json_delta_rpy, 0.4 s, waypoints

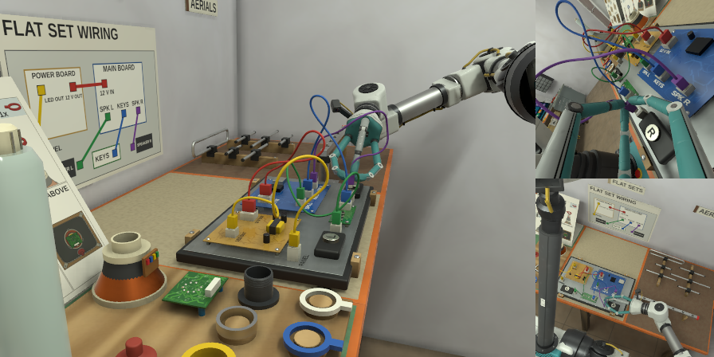R 424 -126 817, -3 93 -38, 16 -37 -92, 6, tips 0 -6 199, 13 6 201, -8 4 200. Base. Camera 315 671 1042, 32 -90 -29, -94 -34 1

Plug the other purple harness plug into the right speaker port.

{"arm": {"position": {"x": 0.6, "y": -0.5, "z": -2.0}, "rotation": {"roll": -0.3, "pitch": 0.0, "yaw": -0.1}, "grip": 0.00, "thumb": {"thumb_x": 0.0, "thumb_y": 3.3, "thumb_z": -1.2}, "index": {"index_x": -19.7, "index_y": -10.4, "index_z": -8.0}, "middle": {"middle_x": 12.9, "middle_y": 4.0, "middle_z": -3.1}}, "base": {"forward": -0.1, "left": 0.0, "turn_left": 0.0}}
